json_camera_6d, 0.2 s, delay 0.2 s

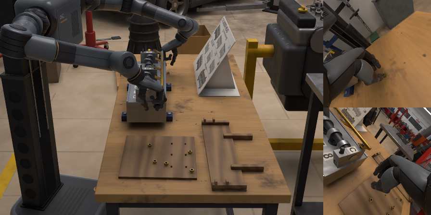R -37 -4 1622, 0 89 45, 94 -15 31, 21, tips 17 28 124, 25 65 125, 6 65 125, -13 40 67. L 35 -227 2251, 0 89 45, 100 -5 8, 18, tips 17 -30 123, 25 -64 125, 6 -66 124, -13 -40 66. Base. Camera 865, 0 -89 -45
{"right": {"position": [-0.037, -0.004, 1.622], "rotation": [-0.340, -0.426, 0.838, 0.940, -0.151, 0.305], "gripper": 0.021, "thumb": [0.017, 0.028, 0.124], "index": [0.025, 0.065, 0.125], "middle": [0.006, 0.065, 0.125], "ring": [-0.013, 0.040, 0.067]}, "left": {"position": [0.035, -0.227, 2.251], "rotation": [-0.097, -0.444, 0.891, 0.995, -0.047, 0.084], "gripper": 0.018, "thumb": [0.017, -0.030, 0.123], "index": [0.025, -0.064, 0.125], "middle": [0.006, -0.066, 0.124], "ring": [-0.013, -0.040, 0.066]}, "base": [0.000, 0.000, 0.000]}

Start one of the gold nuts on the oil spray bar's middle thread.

{"right": {"position": [-0.037, -0.004, 1.621], "rotation": [-0.340, -0.426, 0.838, 0.940, -0.151, 0.305], "gripper": 0.021, "thumb": [0.017, 0.028, 0.123], "index": [0.025, 0.065, 0.125], "middle": [0.006, 0.066, 0.125], "ring": [-0.013, 0.040, 0.067]}, "left": {"position": [0.035, -0.197, 2.265], "rotation": [-0.140, -0.441, 0.886, 0.990, -0.067, 0.123], "gripper": 0.021, "thumb": [0.017, -0.028, 0.124], "index": [0.025, -0.066, 0.125], "middle": [0.006, -0.065, 0.125], "ring": [-0.013, -0.040, 0.067]}, "base": [0.000, 0.000, 0.000]}
